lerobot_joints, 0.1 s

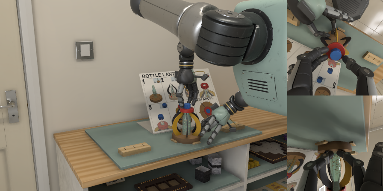R joints 75 54 -116 120 -5 -18 -21, 480 -51 49, 40 67 -63, -87 50 -2, 7, tips 0 -13 145, 23 101 131, 0 12 147, -23 102 130. L joints 111 8 -112 92 -70 19 107, 519 -2 176, 0 0 -100, -38 92 0, 37, tips 0 28 145, 23 -26 147, 0 -27 147, -23 -102 129. Torso joints 785. Base. Camera -399 685 458, 86 -46 -22, -47 -88 -1
{"right_j1.pos": 75.0, "right_j2.pos": 53.8, "right_j3.pos": -116.2, "right_j4.pos": 120.2, "right_j5.pos": -5.1, "right_j6.pos": -17.7, "right_j7.pos": -21.1, "right_grip.pos": 5, "right_thumb_x.pos": 0.0, "right_thumb_y.pos": -12.9, "right_thumb_z.pos": 144.7, "right_index_x.pos": 23.0, "right_index_y.pos": 101.2, "right_index_z.pos": 130.5, "right_middle_x.pos": 0.0, "right_middle_y.pos": 11.5, "right_middle_z.pos": 146.5, "right_ring_x.pos": -23.0, "right_ring_y.pos": 101.6, "right_ring_z.pos": 130.2, "left_j1.pos": 110.7, "left_j2.pos": 7.8, "left_j3.pos": -112.1, "left_j4.pos": 92.1, "left_j5.pos": -69.8, "left_j6.pos": 19.5, "left_j7.pos": 106.5, "left_grip.pos": 30, "left_thumb_x.pos": 0.0, "left_thumb_y.pos": 28.5, "left_thumb_z.pos": 144.8, "left_index_x.pos": 23.0, "left_index_y.pos": -26.0, "left_index_z.pos": 146.8, "left_middle_x.pos": 0.0, "left_middle_y.pos": -26.7, "left_middle_z.pos": 146.6, "left_ring_x.pos": -23.0, "left_ring_y.pos": -102.4, "left_ring_z.pos": 129.1, "t1.pos": 785.1, "forward.pos": 0.0, "left.pos": 0.0, "turn_left.pos": 0.0}

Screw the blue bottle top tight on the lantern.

{"right_j1.pos": 74.5, "right_j2.pos": 52.6, "right_j3.pos": -116.3, "right_j4.pos": 118.8, "right_j5.pos": -5.6, "right_j6.pos": -17.4, "right_j7.pos": -20.3, "right_grip.pos": 17, "right_thumb_x.pos": 0.0, "right_thumb_y.pos": -22.5, "right_thumb_z.pos": 147.8, "right_index_x.pos": 23.0, "right_index_y.pos": 103.0, "right_index_z.pos": 128.7, "right_middle_x.pos": 0.0, "right_middle_y.pos": 18.1, "right_middle_z.pos": 148.1, "right_ring_x.pos": -23.0, "right_ring_y.pos": 103.6, "right_ring_z.pos": 128.0, "left_j1.pos": 109.9, "left_j2.pos": 8.8, "left_j3.pos": -111.0, "left_j4.pos": 92.7, "left_j5.pos": -70.8, "left_j6.pos": 18.5, "left_j7.pos": 134.4, "left_grip.pos": 29, "left_thumb_x.pos": 0.0, "left_thumb_y.pos": 28.4, "left_thumb_z.pos": 145.2, "left_index_x.pos": 23.0, "left_index_y.pos": -26.3, "left_index_z.pos": 146.9, "left_middle_x.pos": 0.0, "left_middle_y.pos": -26.5, "left_middle_z.pos": 146.8, "left_ring_x.pos": -23.0, "left_ring_y.pos": -102.7, "left_ring_z.pos": 129.4, "t1.pos": 785.4, "forward.pos": 0.0, "left.pos": -0.1, "turn_left.pos": 0.0}
